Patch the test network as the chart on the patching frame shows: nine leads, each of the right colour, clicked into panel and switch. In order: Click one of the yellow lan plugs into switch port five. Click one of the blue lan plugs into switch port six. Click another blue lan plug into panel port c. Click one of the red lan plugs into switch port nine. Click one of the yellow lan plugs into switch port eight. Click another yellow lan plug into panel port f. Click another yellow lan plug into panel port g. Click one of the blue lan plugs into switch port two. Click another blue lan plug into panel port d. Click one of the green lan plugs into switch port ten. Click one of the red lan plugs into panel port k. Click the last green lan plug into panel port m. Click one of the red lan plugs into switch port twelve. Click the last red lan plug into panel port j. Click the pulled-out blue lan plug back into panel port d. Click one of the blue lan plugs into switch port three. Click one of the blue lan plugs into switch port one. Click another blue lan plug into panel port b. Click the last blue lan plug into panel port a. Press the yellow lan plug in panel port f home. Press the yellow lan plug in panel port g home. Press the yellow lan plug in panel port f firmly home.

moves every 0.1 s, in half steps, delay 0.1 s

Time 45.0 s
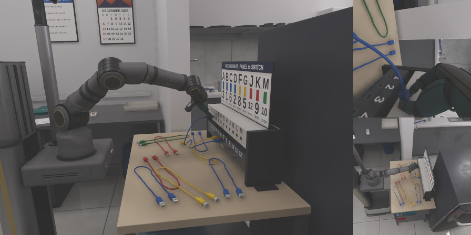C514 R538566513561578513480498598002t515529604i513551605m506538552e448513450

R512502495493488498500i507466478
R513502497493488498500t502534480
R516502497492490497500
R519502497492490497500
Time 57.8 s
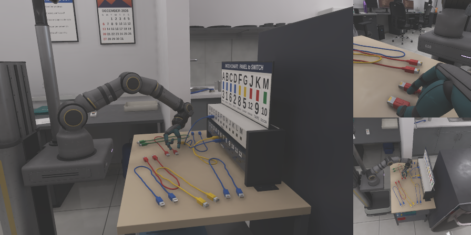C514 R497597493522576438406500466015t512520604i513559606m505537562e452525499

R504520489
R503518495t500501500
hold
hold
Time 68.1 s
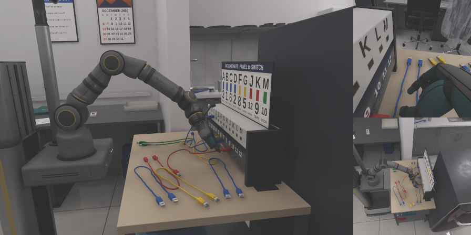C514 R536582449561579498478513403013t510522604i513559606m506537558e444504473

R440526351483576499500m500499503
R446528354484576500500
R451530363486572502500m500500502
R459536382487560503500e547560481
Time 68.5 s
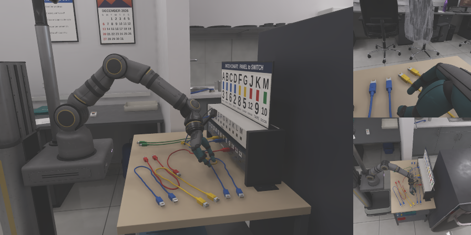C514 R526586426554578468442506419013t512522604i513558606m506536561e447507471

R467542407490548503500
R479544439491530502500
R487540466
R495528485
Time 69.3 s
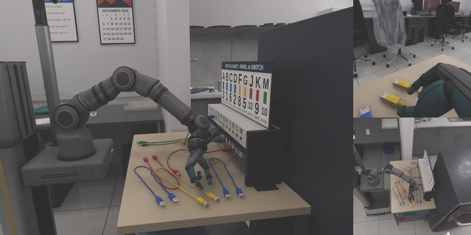C514 R521595410541576450422501437013t512522604i513558606m506536562e456519467

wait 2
R505502493
R508504485500502500500
R515508474
R518514466500504500500
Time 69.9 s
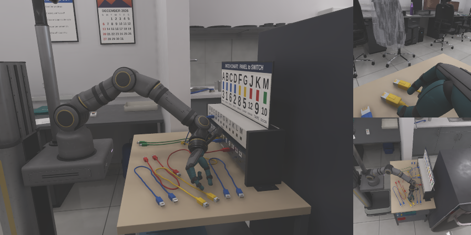C514 R521595409541576449422501438013t512522604i513558606m506536562e457521466

R518518469500504500500
R515524474
R508524485
R505520490
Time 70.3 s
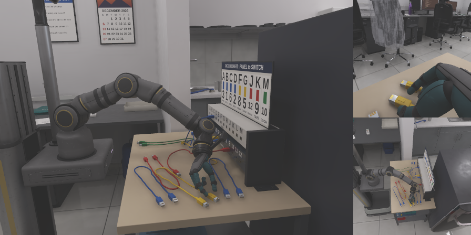C514 R524598404540576449420501439013t512522604i513558606m506536562e459526463

R502512496
hold
hold
R500502500t501500501
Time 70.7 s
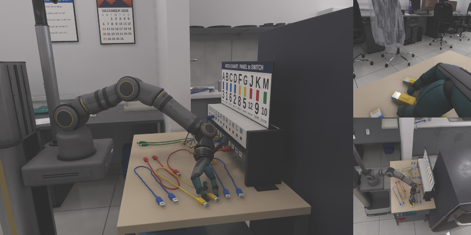C514 R524600403540576448421501439013t512522604i513558605m506536562e460528463

hold
Ri500499500
Rt500503500i500496500
R500502500500502500500t500506500i500494500
R500502500500504500500i500494500
Rt499506500i500494500
R502504499500504500500t499506500i500493500
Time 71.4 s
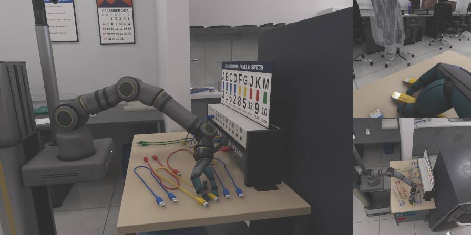C514 R524600403540576448420501440007t513526605i513554606m506536562e460528463

Rt499502500
Rt500505498i501494498
Rt501509496i502490496m500500498
R502504499t501513495i502488495m500500497
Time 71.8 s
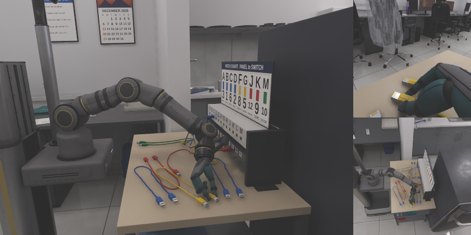C514 R524600403539576447419500441004t513528605i513551606m506536562e460529463

hold
Rt500511497m500500497
Rm500500497
R500494500501500502500t501514495i502486495
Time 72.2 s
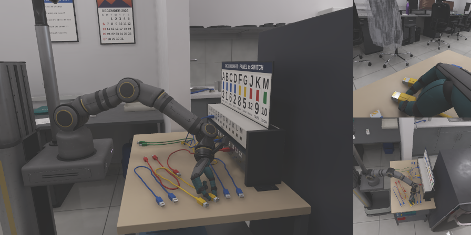C514 R524600403539576447419500441003t513528604i513550606m506536559e460529463

R501478502501498502500t501515495m500500497
R500456516501490502500i503485494
R501436541501476502500t501511496i502489496m500500497
R503432574501462502500t500507498i501493498
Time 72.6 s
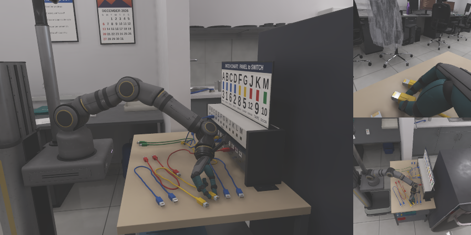C514 R524597404539576449421500439002t513529604i514550605m506537555e458524464

R505444604501448502500t500508498m500501498
R507458621501440502500t500509497i501491497
R507468631503436503500t501511496i502489496
R507472634503436503500t501512496i502487496
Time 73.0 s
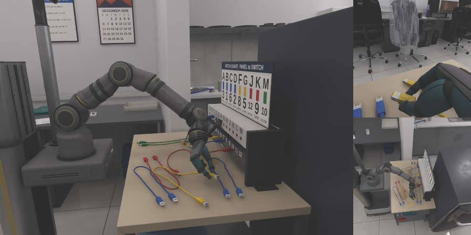C514 R525589417550577459437500423003t513528604i513551606m506537553e452513469

R507474634503436503500t502514495i502486495
R508476635503436503500t502515495i502485494
R508476635503434503500
R513478631503436503500
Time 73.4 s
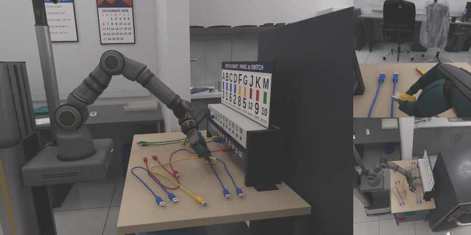C514 R527584439560578480467500406003t513529604i513550605m506538553e443503475

R520484628501438502500
R531498610501446502500t501513496i502488496
R542516585501460502500t500509498i501492498m500500499e513512521
R547526555501476502500t500508498i501493498
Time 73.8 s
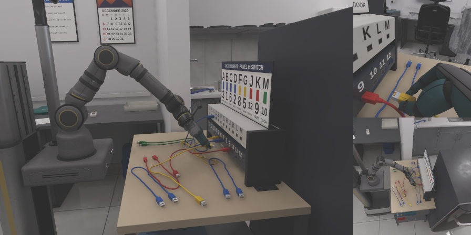C514 R530582460562579501500501400003t513528604i513550605m506538553e437499478

R543528529500488500500t501509497i502490497
R532522512t501508497i501492497
R520514504t501507498m500500501
hold
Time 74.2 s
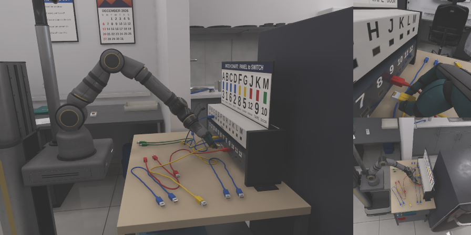C514 R537586467561579507511501401003t513528604i513551606m506538552e442503480

Ri501493498
hold
hold
hold
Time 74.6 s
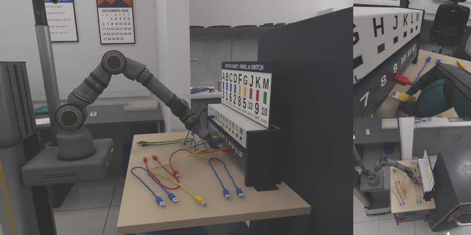C514 R538587468561579508511501401004t513528604i513551605m506538553e443504480

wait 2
R502498499500498500500
R506498500499498498500
R508498501500498497500
R513498502499498496500
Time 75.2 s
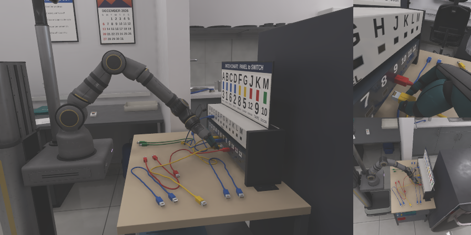C514 R539587468562578508512500401004t513528604i513551605m506538553e443504480

R514498501500498494500
R514498501
R513498500
R511500501
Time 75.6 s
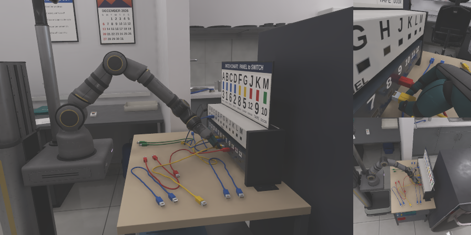C514 R541586468563577508513500401004t513528604i513551605m506538553e444504481

R511500501
R510500502503502500500
R507500502504506502500
R507500502507508502500
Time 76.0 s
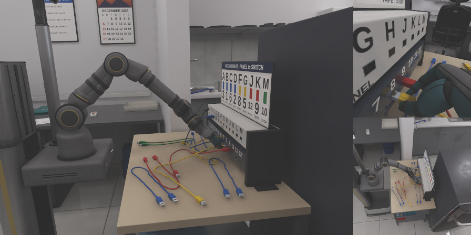C514 R542586468563577508512501401003t513528604i513551605m506538553e445506481

R508500503507508502500
R510500502506506500500t501509497i501491497
R510500502506506500500t502510497i502489497
R511500501t502511496i502488496
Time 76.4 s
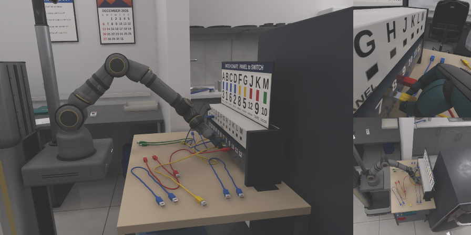C514 R543586469563577508508504400003t512529604i513551606m506538553e446506480

R510500502t503512496i502486495
R508500501503502500500t504513496i503484495
Rt504514495i503484494
hold
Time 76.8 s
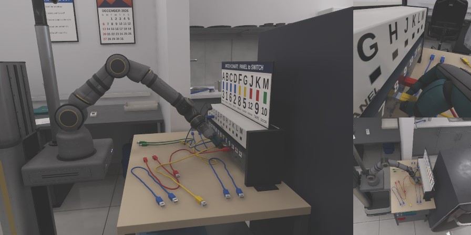C514 R544586469563577508506506400003t512529604i513551606m506538553e446507480

Rm500500499
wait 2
R505500503t505522491i504478490m500500501
R505500503503504500500t507533482i507467480
R507500505506508500500t507537478i508464476
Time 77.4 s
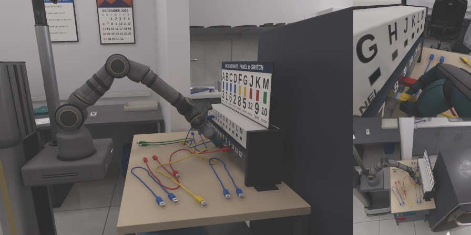C514 R544586469563577508506506400002t512529604i513550605m506538552e446507480

R508500506506510500500
R511500506507510502500i509464476
R514500507507510502500m500500499
R517500507508510501500
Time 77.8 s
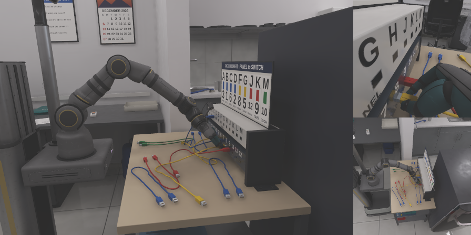C514 R544586469563577507501509400001t511531604i513551605m506538553e447508480

R517500507507508499500
R518502508507508499500
R519502510507506499500t511535479
R521502509508506501500
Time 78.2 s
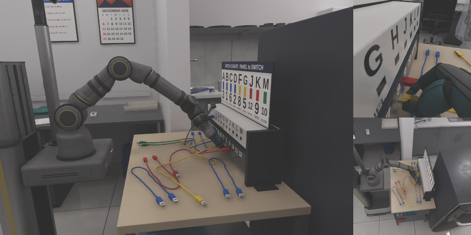C514 R545586469563577506494513401000t508532603i513551605m506538552e449510479

R522502510508506501500
R518502508
R516502510504502499500
Rt510533480
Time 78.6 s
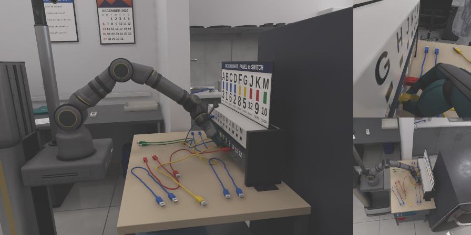C514 R546586469563578507491516402000t508532603i513552606m506538552e450511479

hold
hold
hold
hold
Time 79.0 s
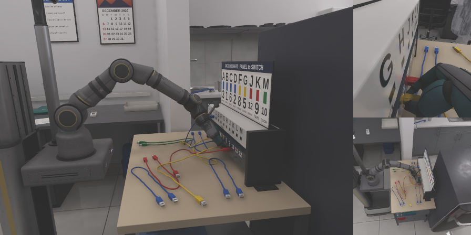C514 R547586469563577506490517402000t506534602i513552606m506537552e450511479

R505504506t508524488i506471485
R501504504t502507498i501491498
R502504506t500499500i500501500
R501502504t500498500
R489492499501500502500t500498500i500500499
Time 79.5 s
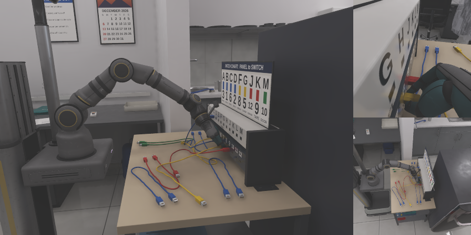C514 R547586470563577507490517402002t506533602i512556606m506537552e450511479

R468478488500502500500t500497500i500500499
R440466462498514501500t501492501i500503499m500500502
R420464429494526500500t504491502m500499505
R414480394493542501500t505493502i500501500m499500506
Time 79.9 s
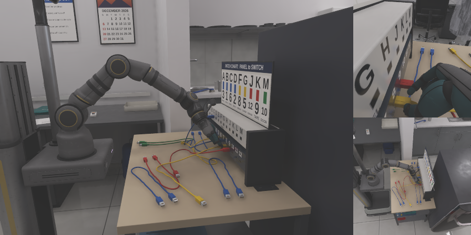C514 R541583467563577505487517402008t506528603i512558605m506537553e447507478

R420498371490556501500t504496501i500499500m499500505
R429514356489566502500t503498501m500500505
R435520350487570503500m500499503
R436524346487572503500m500500503
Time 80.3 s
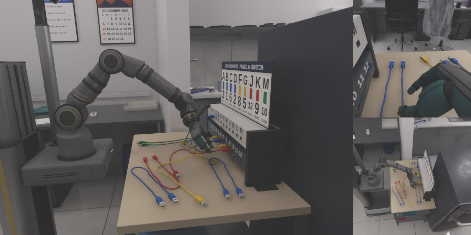C514 R528583444560577479455511411013t512522605i512558605m505536561e443503475

R438522348488570505500t501499500i500499500
R442524352488568505500
R445526360490564506500
R454532382490554506500
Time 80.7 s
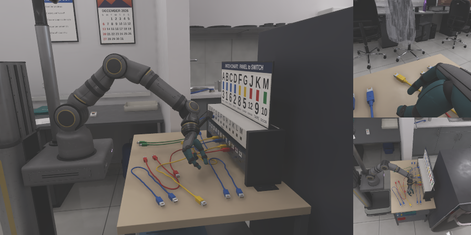C514 R519586423548576457429505430013t512521605i512558605m505537562e447507471

R463538405492544507500e539554475
R476542439495528504500
R486540465
R493528485
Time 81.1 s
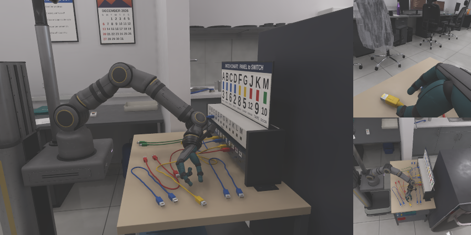C514 R513592408534576444415501448014t512521605i512558605m505537562e454515466

R496516495500502500500
hold
hold
hold
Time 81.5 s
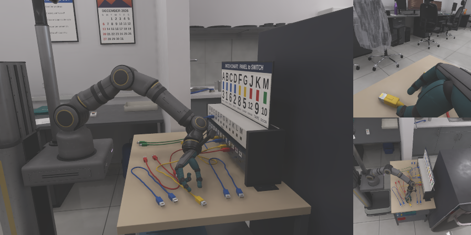C514 R512595407533576444414501450014t512521605i512558605m505537562e455518466

hold
hold
R501500502
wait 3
R503500492
R507504483
R512508471500498500500
R516512463497498500500
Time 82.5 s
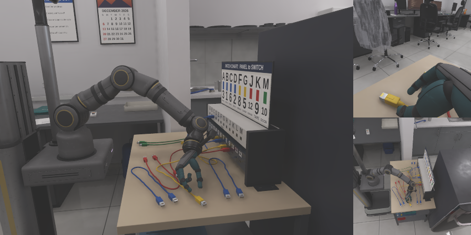C514 R512595406533576444414500449014t512521605i512558605m505537562e455518465

R514518464
R512522471
R506524482
R502520490
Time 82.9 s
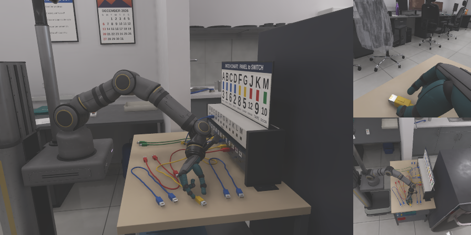C514 R515597401534575443414500449014t512521605i512558605m505537562e457522463

R502514496
hold
hold
hold
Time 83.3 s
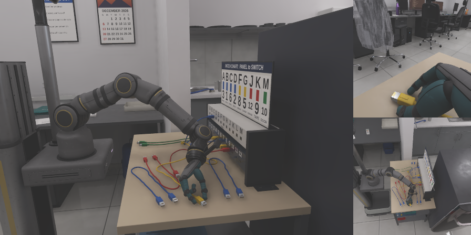C514 R515600400534575443414500449014t513521604i512558605m505537562e458525462

R499502498500498500500t500503500i500497500
Rt500505500i500495500
R497502497i500495500
Rt499505500i500494500
R500502497t500504500i501494500
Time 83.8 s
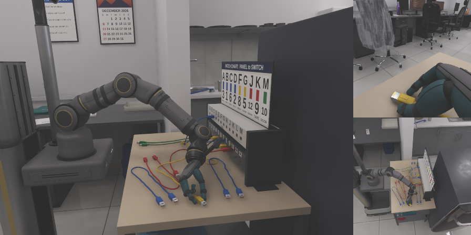C514 R515600399534575443415500448008t513525605i513555606m505537562e458524462

Rt500505500i501494500
Rt499501499i500497499
Rt500505498i501494498m500500499
Rt500509497i501490496m500500497
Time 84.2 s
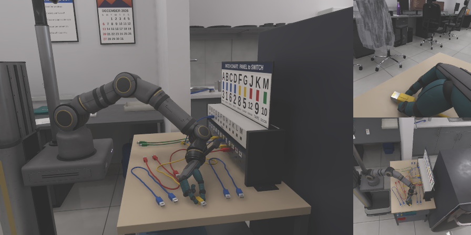C514 R515600399534575443415500448005t513527605i513551606m505537562e458524462

Rt501512496i502489496
Rm500500497
Rt500511497m500500497
R500490500t500514495i502487495
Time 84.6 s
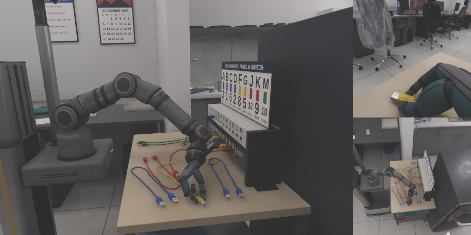C514 R515600399534575443415500448003t514528604i514550605m505537559e458524462

R501470502501498502500t500515495i502486495m500500497
R504446520503492500500t501513496i502488496
R506424547503482500500t501508498i501493498m500500498
R510420582503470500500t501506498i501494498m500500498
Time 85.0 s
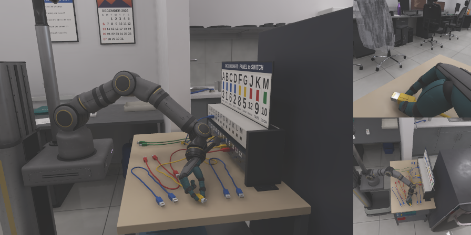C514 R515596400535575445416500446003t513528604i514550605m505537556e456519463

R512426606501460502500
R514436623501452502500t501507498i501492497
R514444630501448502500t501509498i501491497m500501499
R514448633501446502500t501511497i501490497
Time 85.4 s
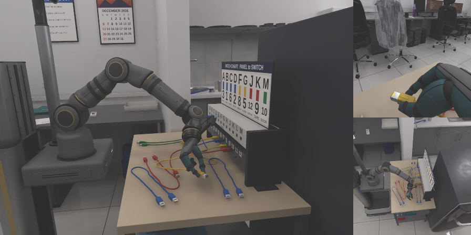C514 R517585414545576453427500432004t513527604i514550605m505537554e449509469

R514448633501448502500t501512496i501489496
R517450633501448502500t502513495i502487495m500500499
R517448633501448502500t502514495i503485494
R517450633501446502500
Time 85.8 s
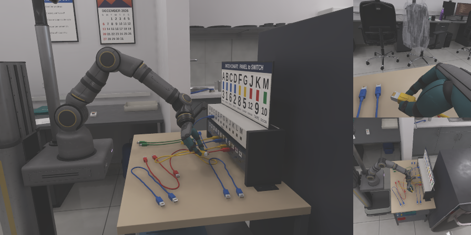C514 R520577436556576468449501414003t513528604i513550605m505538553e440500474

R517448633501446502500t501512497i502488496
R517448630500446503500t501510497i501490496
R519448632500446503500t501509497i500491497
R523452631500448503500t501506498i500494498
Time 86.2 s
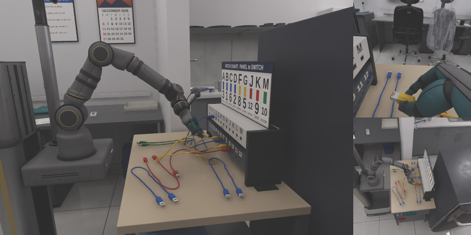C514 R523569457562577485476501403004t513528604i514550605m505538553e432495477

R527460627501450502500m500500501
R539478609501458502500
R549500584501468502500
R551518553500480500500
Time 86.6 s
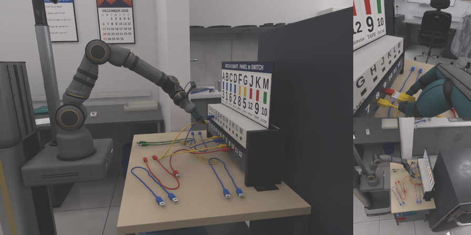C514 R527563478563578502503500400004t514527604i513550605m506538553e428494479

R546526529
R532520512t501508498i501492498
R518512503t501507498i501493498
hold
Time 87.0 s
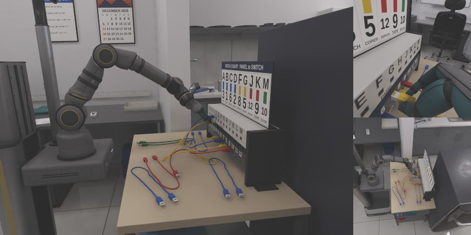C514 R535566485562578508512500401004t514528604i513550605m506538554e435498481

hold
hold
hold
hold
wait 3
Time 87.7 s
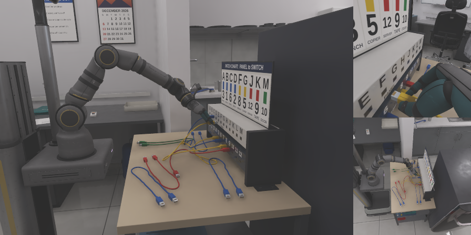C514 R535566485562578508512500401004t514528604i513550605m506538554e435498481

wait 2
R504500499498500501500
R508500501497500503500
R511500501495500504500
R511500501495500504500
R511500501494500502500
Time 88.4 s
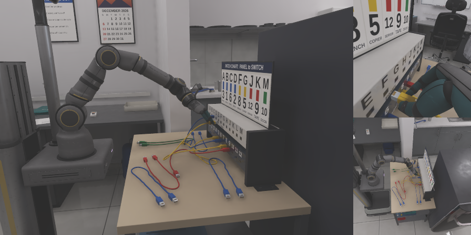C514 R536566485561579507512499401004t514528604i513550605m506538554e436499482

R511500501494500502500
R511500501
R511500501
R511500501
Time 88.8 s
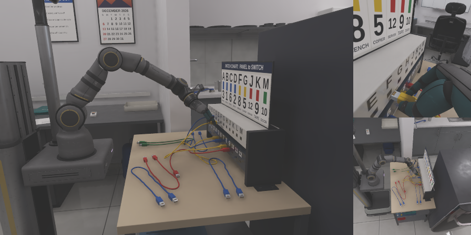C514 R538566486560580504512496401004t514528604i513550605m506538554e438500482

R511500501e505506509
R511500501503502500500
R508500501506506500500
R507500502507508499500t500506499
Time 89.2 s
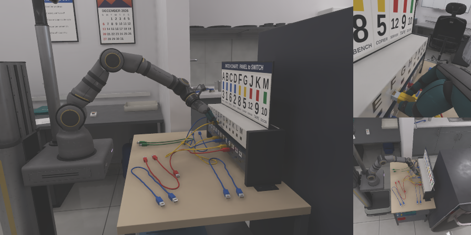C514 R540567486560580504512497401004t514528604i513550605m506538554e439501483

R507500502507508499500
R510500502506508500500t501508498i502491497
R510500502506508500500t502510497i502490497
R511500501t502511496i502488496m500500499
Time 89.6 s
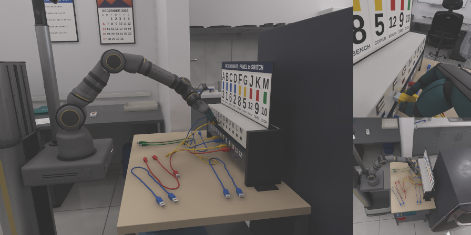C514 R541566486560580504507500400004t512528604i513550605m506538554e440502484

R510500502503504500500t503513496i502487495
R510500502t503514495i502485494
hold
hold
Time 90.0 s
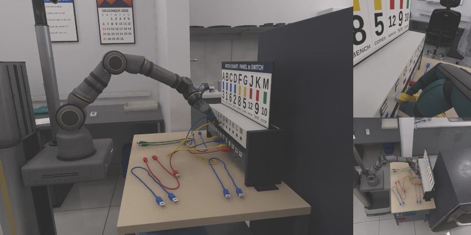C514 R541566487560580504504502400003t512529604i513550605m506538553e441503484

hold
hold
R506500500503502500500t505524490i505475488m500500501
R506500500504504499500t507535480i508465477
R507500502506506500500t507535479i509464476
